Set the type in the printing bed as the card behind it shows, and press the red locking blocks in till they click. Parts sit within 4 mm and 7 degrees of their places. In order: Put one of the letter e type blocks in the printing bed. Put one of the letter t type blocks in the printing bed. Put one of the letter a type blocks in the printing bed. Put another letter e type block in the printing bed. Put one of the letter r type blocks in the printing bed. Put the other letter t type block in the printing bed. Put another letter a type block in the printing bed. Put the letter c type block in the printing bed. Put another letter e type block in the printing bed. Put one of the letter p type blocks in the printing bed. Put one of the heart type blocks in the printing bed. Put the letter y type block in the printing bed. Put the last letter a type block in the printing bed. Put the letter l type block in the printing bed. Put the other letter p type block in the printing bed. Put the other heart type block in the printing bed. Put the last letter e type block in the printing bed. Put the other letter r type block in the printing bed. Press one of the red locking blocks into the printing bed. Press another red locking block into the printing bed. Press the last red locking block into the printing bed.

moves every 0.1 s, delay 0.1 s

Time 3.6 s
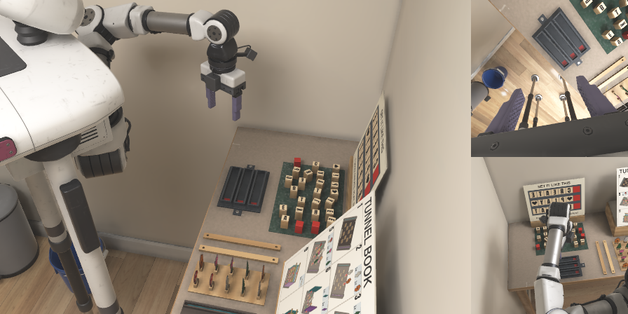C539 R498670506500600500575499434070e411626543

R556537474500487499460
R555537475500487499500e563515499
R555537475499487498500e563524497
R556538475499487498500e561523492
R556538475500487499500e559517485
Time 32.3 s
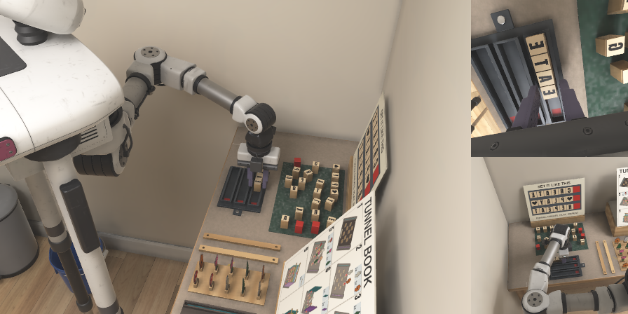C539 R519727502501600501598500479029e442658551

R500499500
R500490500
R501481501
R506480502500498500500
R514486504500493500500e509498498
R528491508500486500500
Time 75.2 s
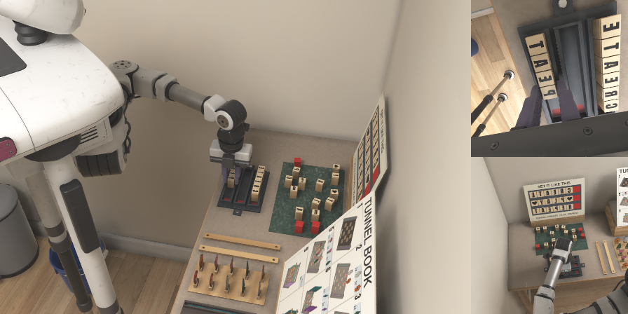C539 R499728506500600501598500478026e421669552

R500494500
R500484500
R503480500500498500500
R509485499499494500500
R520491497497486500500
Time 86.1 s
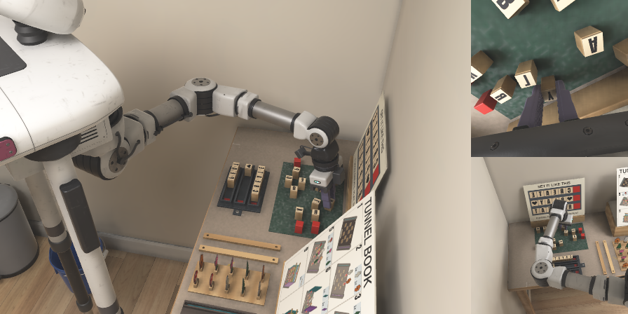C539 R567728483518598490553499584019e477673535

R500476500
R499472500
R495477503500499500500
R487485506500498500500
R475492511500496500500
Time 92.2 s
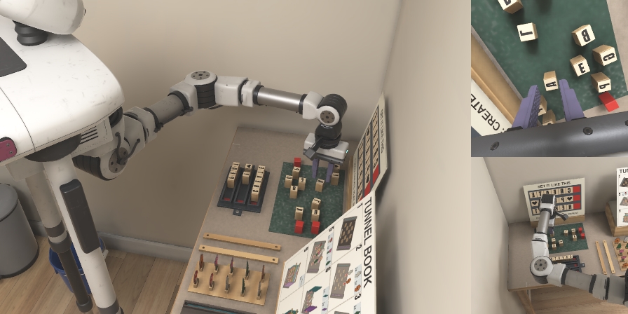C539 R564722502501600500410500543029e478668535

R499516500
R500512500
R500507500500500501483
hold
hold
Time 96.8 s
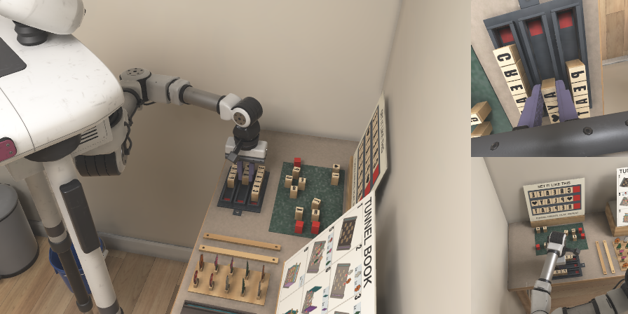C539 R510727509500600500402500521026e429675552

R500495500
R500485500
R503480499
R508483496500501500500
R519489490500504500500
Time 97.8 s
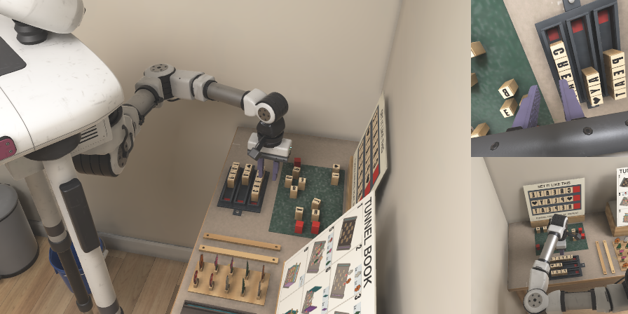C539 R528719499500600500405500532029e451670548

R556501472500510499500
R550502475500509499500
R539504480500507499500
R527507487500505499500
R515507493
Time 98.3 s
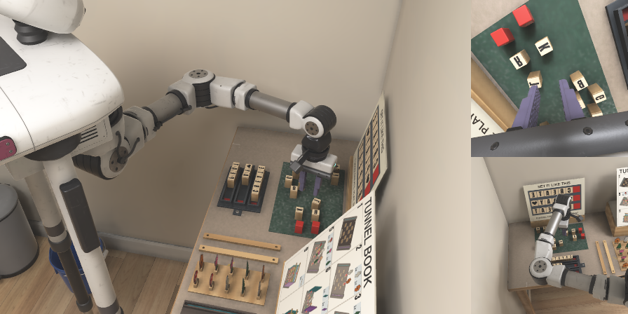C539 R554719485500600501412499547029e478667535

hold
R501501500500500500500
hold
hold
R500506500
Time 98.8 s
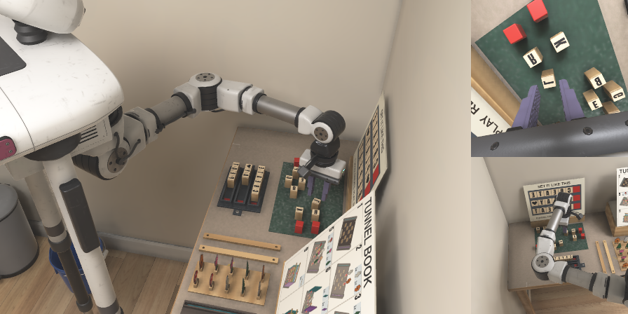C539 R558721483500600501413500549029e481668532

R500513500
R500516500
R500515500e499510500
R501511500e499508500
R500507500500500500483e499506500
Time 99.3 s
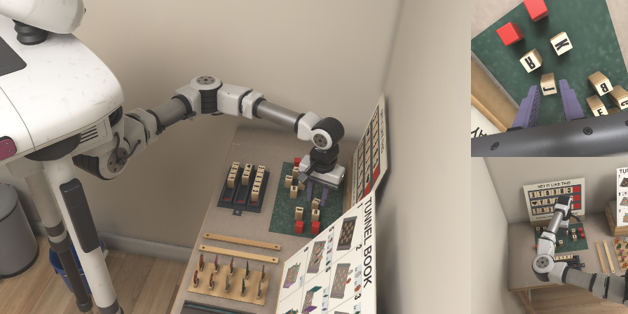C539 R558727483500600501413500549029e481671532

R500503500
hold
hold
hold
hold
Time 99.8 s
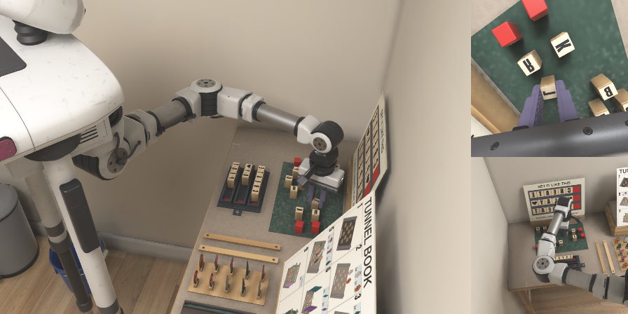C539 R558729483500600501413500549019e481673532

R500498500
R500492500500500500504
R500484500
R500476500
R500472500500501500500
R497478501500505500500
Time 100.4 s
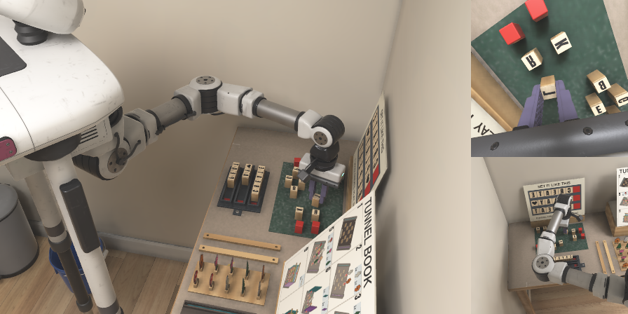C539 R558723483500600501413500549019e481670532

R493487503500511500500
R487493506500522500500
R481495508500532500500
R475496509500541500500
R471497510500546501500
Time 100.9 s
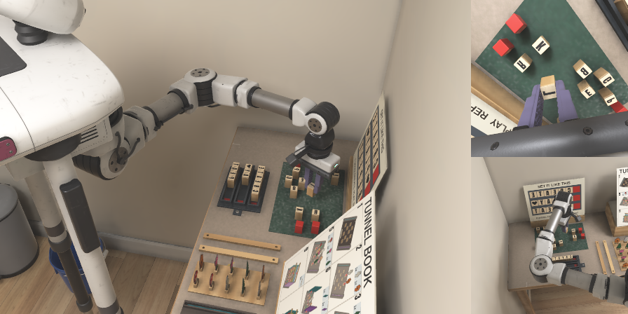C539 R553715486501600501431500572019e477666536

R469498511500549501500e475504515
R470499512499549501500
R470499512499549500500
R470498512500550500500
R470499511500550500500
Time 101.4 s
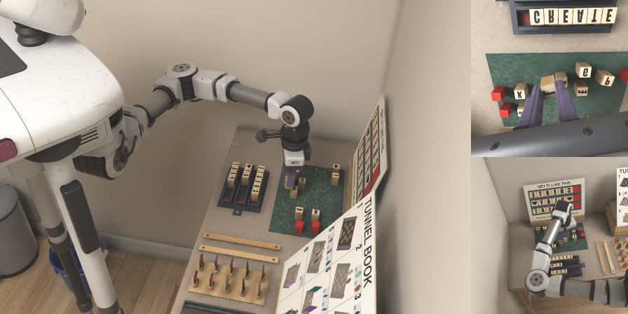C539 R538714492501600501509499600019e463667544

R470500511500550501500
R470501511500549501500
R470501511500549501500
R470502512500550500500e469507507
R471502512500549500500
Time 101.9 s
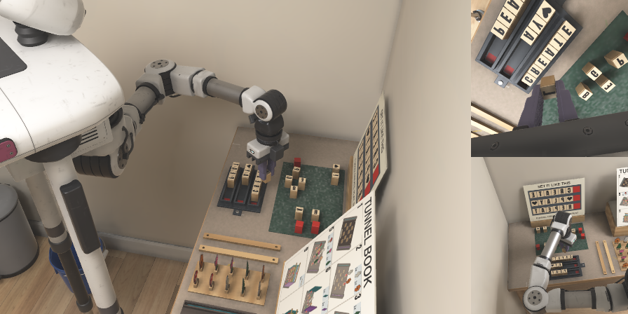C539 R522714498500600501583499556019e448667549

R473503510500545500500
R477504508500539501500
R484505506500528501500
R490506504500517501500
R495504502500508500500
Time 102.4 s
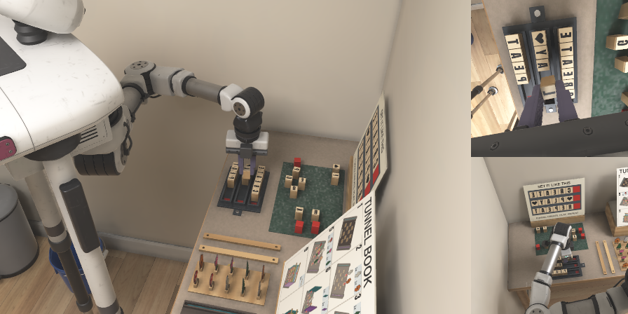C539 R510716503500600501599500486019e433669552

hold
hold
hold
R500508500
R500516499
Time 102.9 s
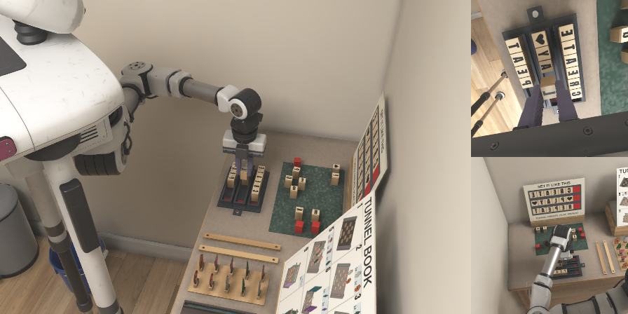C539 R509717503500600501598500479019e432670552

R500520499500501500500
R501518500
R501514501
R500509502e499508499
R500506502
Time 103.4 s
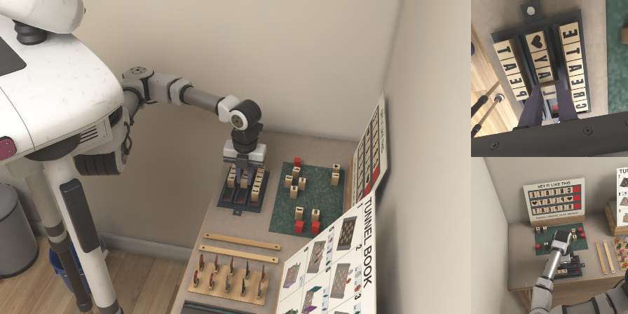C539 R509726503500600501598500478019e431674551

R500504501
hold
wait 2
R500500500500500500510
hold
hold
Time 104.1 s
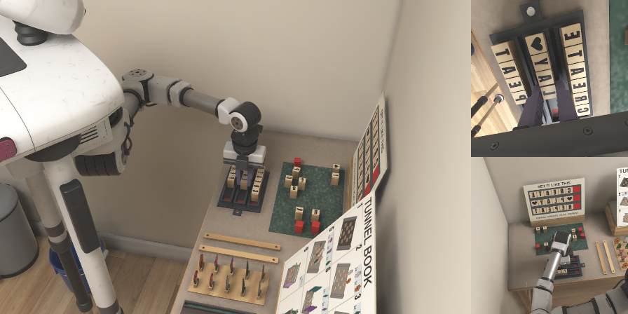C539 R509728504500600501598500478019e431676551

hold
R500494500
R500484500
R504480502
R509483504
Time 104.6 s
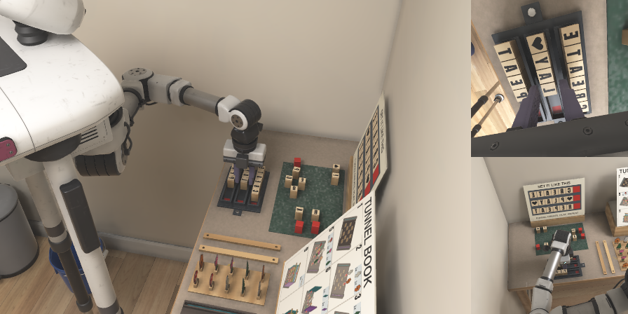C539 R509725504500600501598500478029e431674552

R521489507500502500500
R534493511500505500500
R548496515500507500500
R557498518500507500500
R558499518500507500500
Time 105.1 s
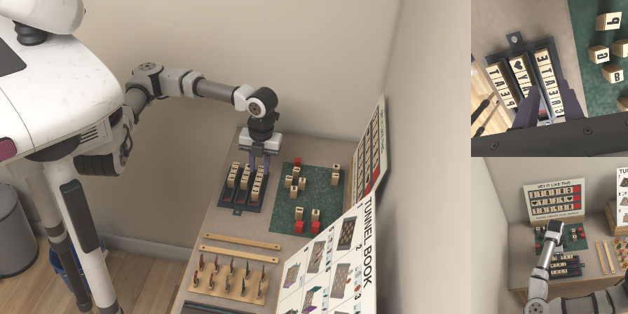C539 R522719508500600501596500473029e442670551

R553501517501507499500e539498488
R542504514501506499500e531501489
R528508510e520503492
R515508506500502499500e509503496
Re502503499
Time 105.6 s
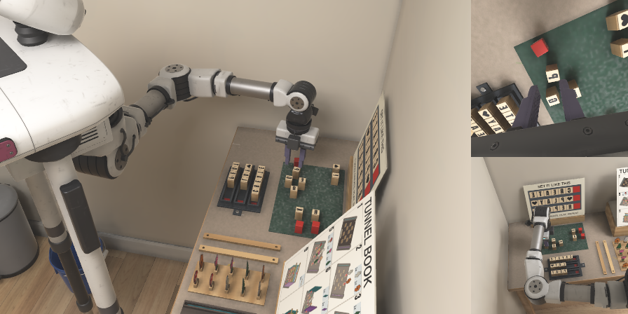C539 R546720515500600501593500463029e460669545

R501501500
hold
hold
hold
R500506500
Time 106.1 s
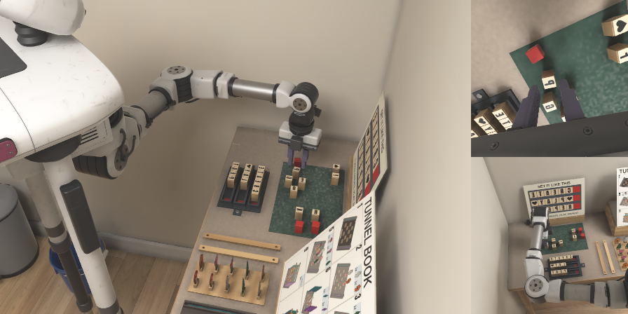C539 R548721516501600501592500462029e461669545

R500513499
R500516499500500501500
R500515500
R500511500
R500507500500499500483
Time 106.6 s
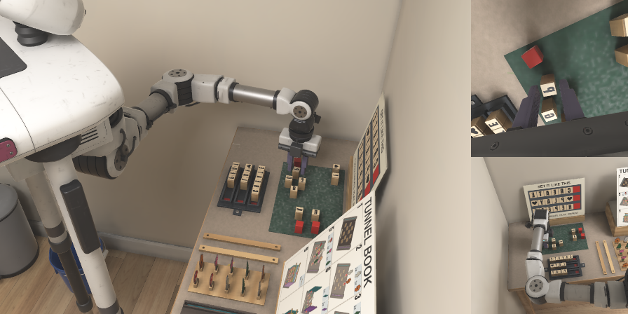C539 R548727516500600501592501462029e461672544

R500503500
hold
hold
hold
hold
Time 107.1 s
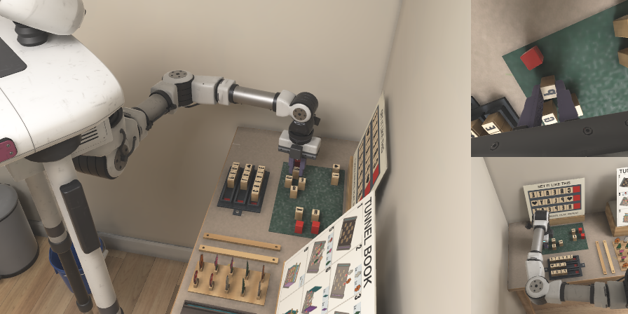C539 R548728516500600501593500463019e461673544

R500499500
R500492500
R500484500500501500504
R500475500
R499472499500500500500
R494476497500499500500
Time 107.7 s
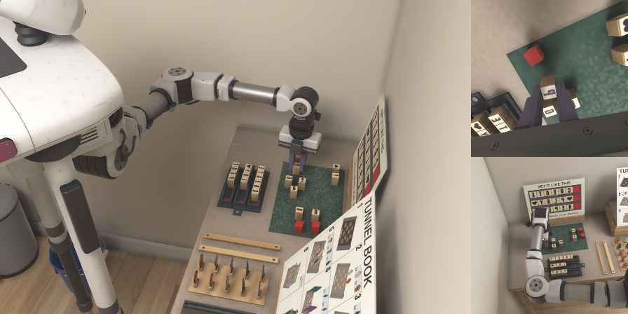C539 R548722516500600501592500462019e461670545

R485484494500498500500
R471491488500496500500
R458494481500495500500e472502510
R447497475500494500500e465506511
R440499473499493500500e461506510
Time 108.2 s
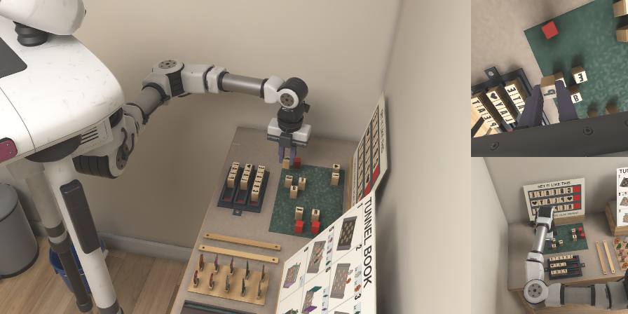C539 R537714511501600501594500467019e453666548

R442501474499492501500e463505508
R449502477500493501500e470506505
R464507483500496501500e479505503
R477510490499498501500e486507501
R490507496499498501500
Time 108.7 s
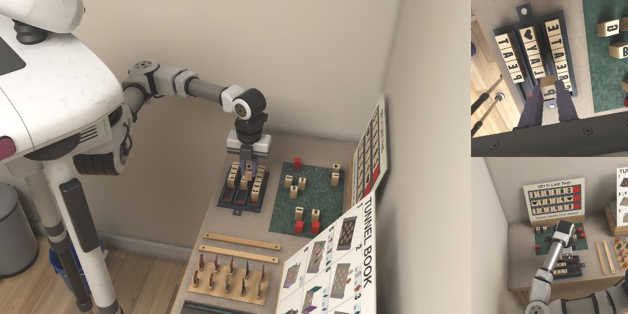C539 R510715499501600502597499477019e436669551

R497502498
hold
R500500500
R500502500
R500509500
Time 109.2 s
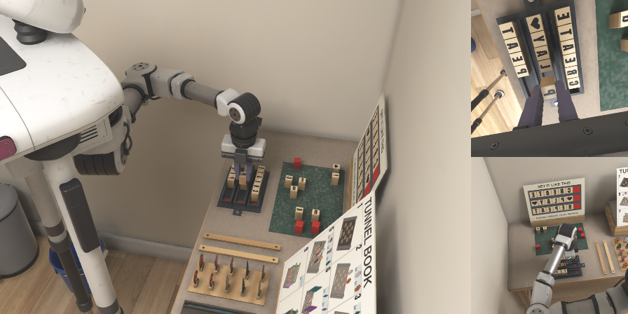C539 R508717498500600501598500479019e435670552

R500516500
R499519500
R500518500
R500514501
R500510502
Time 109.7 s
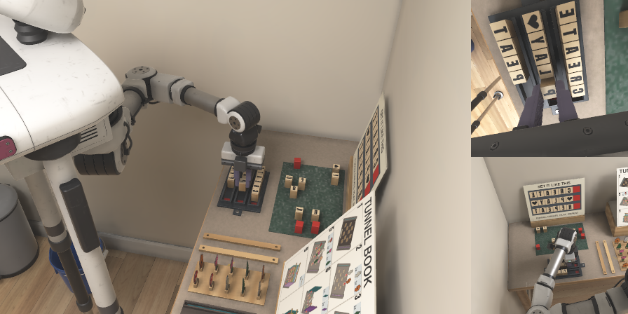C539 R508724498500600501598500479019e434674551

R500506502
R501504501
hold
hold
hold
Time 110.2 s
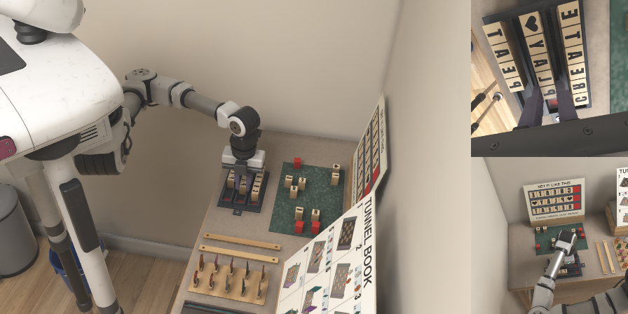C539 R508728499500600501598500479019e433675551

R500500500500500499510
hold
hold
hold
R500494500
R500484500
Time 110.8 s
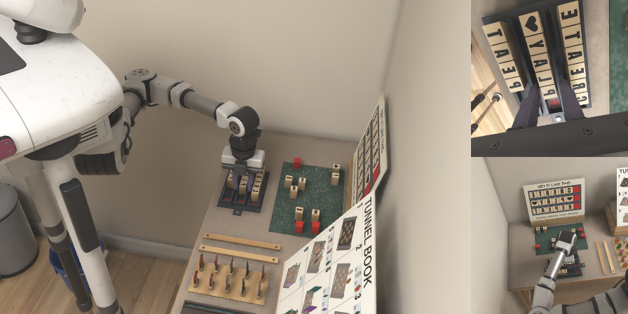C539 R508728499501600501598500479029e433675551

R502480501500497501500
R506485503500492501500
R514492505500482501500
R523495508500470501500e518499498
R532496510500459501500e525501496
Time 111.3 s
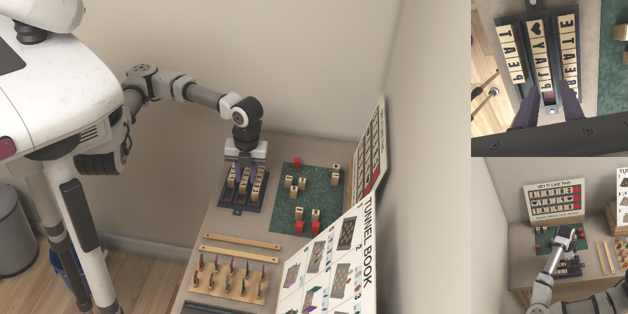C539 R510721500500600501600500491029e436671551

R538497512500451501500
R541498512500447501500
R542498513500446501500
R543498513499446500500
R543499513499445500500e526502491
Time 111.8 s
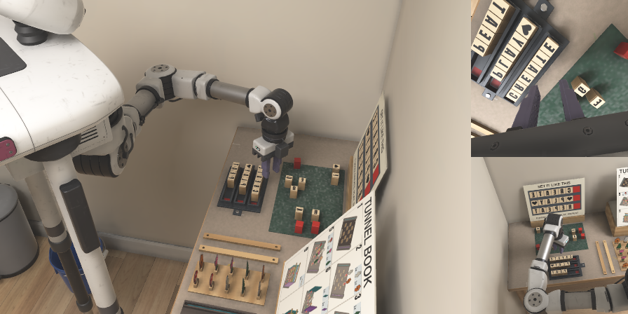C539 R530719505498600499572502570029e450670548

R542500513499445500500e526503490
R542500513499445500500e526502489
R543500513499445499500
R543500513499445499500
R543501513499446499500
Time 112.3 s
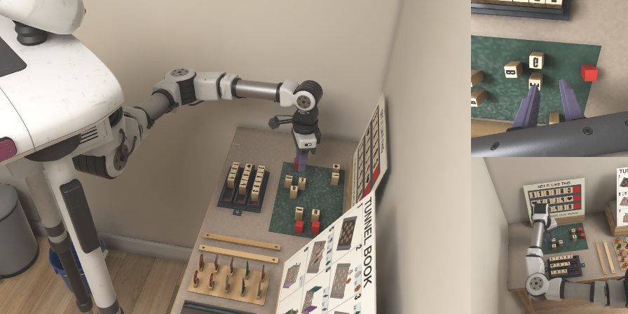C539 R552718512501600495482505598029e465671543

R543501513500446499500
R541502512500448498500
R536502512500453498500
R528504510500463498500
R519505506501475499500
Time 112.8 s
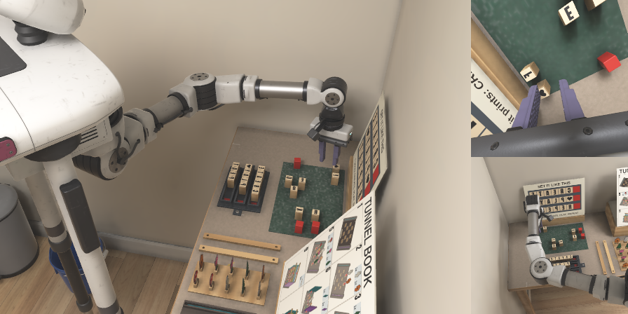C539 R573719518507600497411507544029e479669534

R511505503501486499500
hold
R501501501
hold
hold
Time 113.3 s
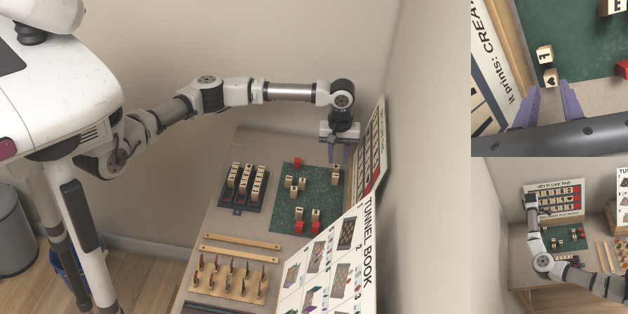C539 R578721519509600499403509521029e482669531

R499507499
R499513499500501500500
R499516499
R500515500
R500511500
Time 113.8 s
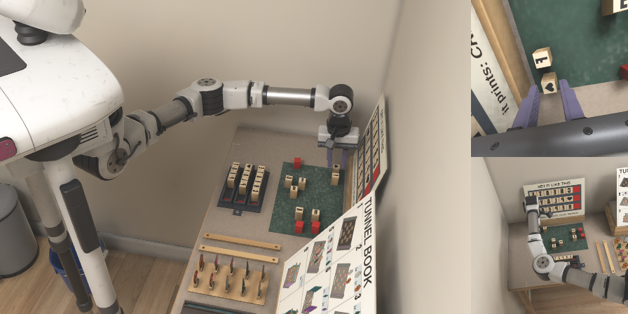C539 R578726519508600499403508522029e482671531

R500507500500500500483
hold
hold
hold
hold
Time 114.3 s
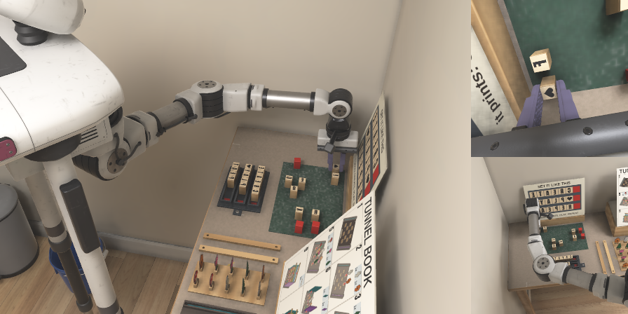C539 R578728519509600499403509522019e482673531

hold
R500499500e501504499
R500492500
R500485500500500500504
R500476500
R500472500500501500500
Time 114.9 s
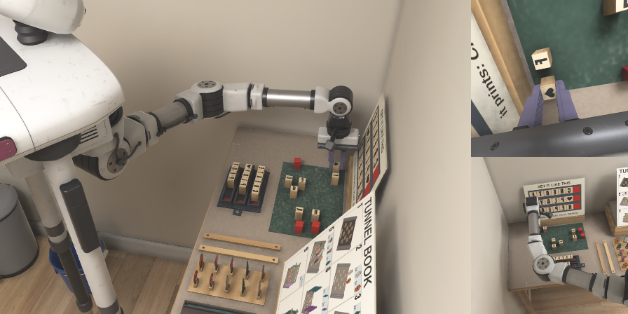C539 R578725519509600499403509522019e482673531

R496477498500505500500
R490487496500512500500
R481493493500524501500
R472495490500535501500
R464497486500545502500
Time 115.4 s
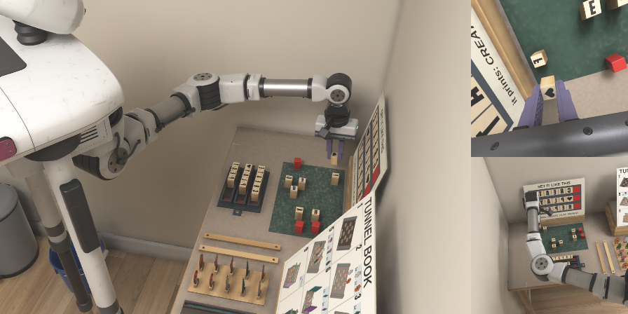C539 R574716518508600498408508539019e479668534

R459498485501551502500
R457498484501554502500
R456498484501555501500
R456499483501555501500e474504513
R456500484501555501500e476504511
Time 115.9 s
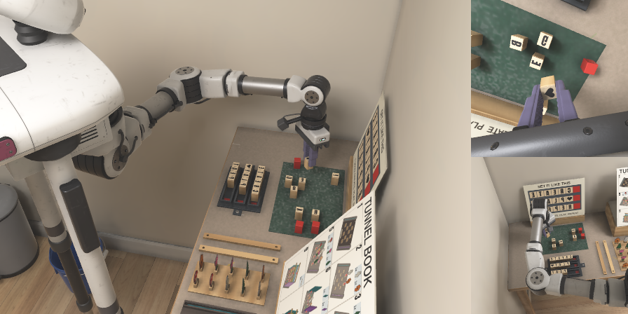C539 R553714510502600496473505596019e466668542

R457500484501555501500e476504510
R457500484501555500500
R457500483501555500500e473492510
R457501484501555500500e472484510
R457501484501554500500
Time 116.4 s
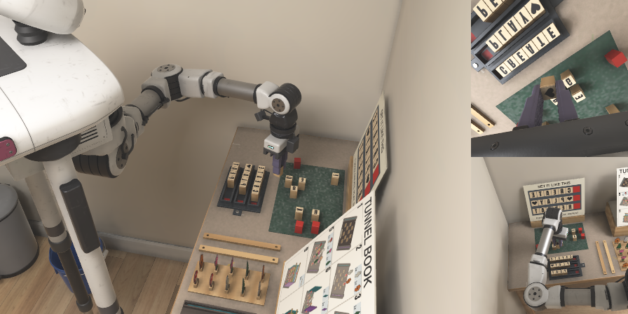C539 R531714502499600499565502576019e452669548

R457503484500553500500
R461502485500549499500
R467503487500543499500
R476505491500531500500
R486506495500519500500
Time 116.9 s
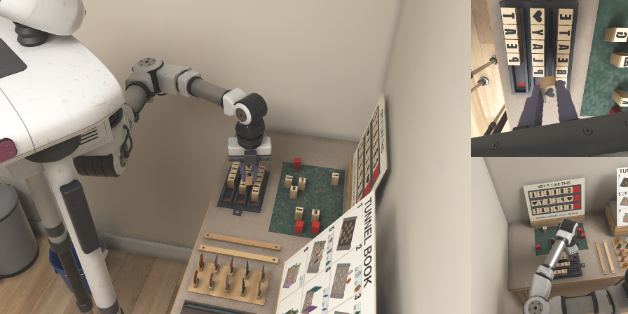C539 R510716495500600501600500496019e439667551

R494505497499509500500
R498502499
hold
hold
R500508500
